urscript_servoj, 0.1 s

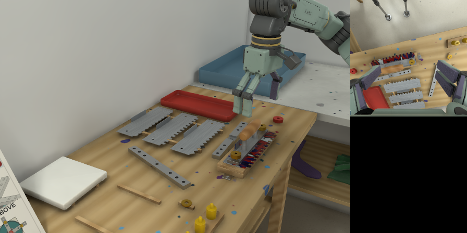R joints 34 110 -60 115 -58 106 -89, 542 181 1011, 0 0 -100, 0 100 0, 120. Torso joints 578. Base. Camera 105 890 1366, 65 -63 -43, -70 -71 0
servoj([0.5923, 1.9224, -1.0523, 2.0002, -1.0162, 1.8538, -1.5591])
rq_move(0)
set_torso([0.578])
set_base([0.000, 0.000, 0.0000])

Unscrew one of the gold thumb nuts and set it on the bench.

servoj([0.5930, 1.9250, -1.0482, 2.0024, -1.0126, 1.8542, -1.5552])
set_base([0.030, 0.000, 0.0000])
